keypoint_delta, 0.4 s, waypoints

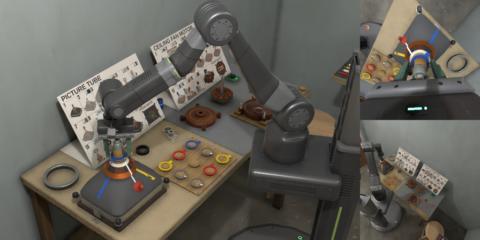R -201 998 1219, 0 100 0, -100 0 -10, 56. Base. Camera 1198, 0 58 81, 100 0 0

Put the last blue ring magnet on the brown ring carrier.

R500450504501499501501499501 B500500500
